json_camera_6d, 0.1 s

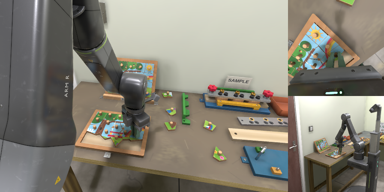R -33 147 633, -2 80 60, 63 47 -61, 11. Base. Camera 1331, 2 -80 -60
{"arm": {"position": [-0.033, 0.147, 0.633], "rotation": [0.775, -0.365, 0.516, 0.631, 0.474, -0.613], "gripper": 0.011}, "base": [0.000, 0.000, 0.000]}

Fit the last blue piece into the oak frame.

{"arm": {"position": [-0.033, 0.147, 0.633], "rotation": [0.775, -0.366, 0.515, 0.631, 0.475, -0.613], "gripper": 0.023}, "base": [0.000, 0.000, 0.000]}
